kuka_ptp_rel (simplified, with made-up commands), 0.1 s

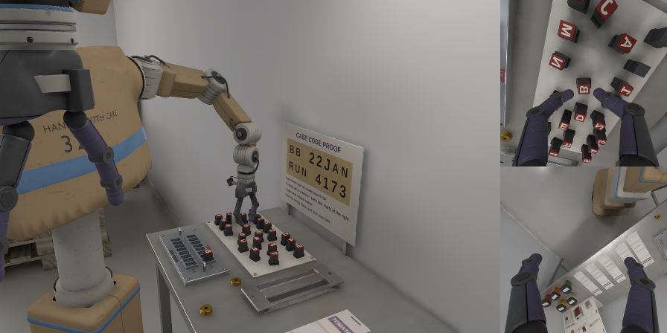R joints 160 36 -146 104 -76 48 47, 338 -371 481, 0 0 -100, 0 100 0, 126, tips 0 -74 146, 0 74 147. L joints 68 76 -114 94 -45 -8 -9, 241 520 58, 0 0 -100, 41 91 0, 30, tips 0 24 146, 0 -23 146. Torso joints 704. Base. Camera 580 -618 630, -26 92 -30, 96 28 0

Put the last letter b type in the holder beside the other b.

L: PTP_REL {A1 -0.64, A2 -0.54, A3 -0.15, A4 -0.69, A5 0.78, A6 0.12, A7 -0.08}
L: GRIP(30.5)
